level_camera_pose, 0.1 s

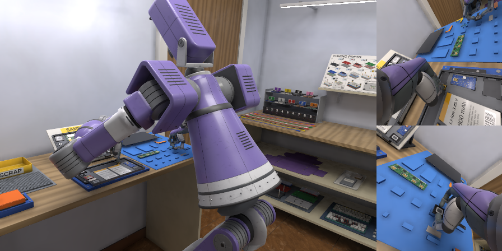R -38 489 1366, 0 100 0, -74 0 68, 11, tips 18 28 107, 18 65 108, 6 43 67, -10 41 59. L -296 486 1172, 0 100 2, 5 2 -100, 0, tips 21 -44 80, 18 -44 123, 7 -43 74, -10 -40 66. Base. Camera 1316, 1 25 97, 100 -5 0
R491622592500600500426500568011t500500500i500500500m500500500r500500500 L426622543500600502505502400000t500500500i500500500m500500500r500500500 B500500500

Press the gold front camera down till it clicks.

R490621592500600500426500568007t500502499i500496498 L426625542500600500505500400000t501499500i499497501r500499500
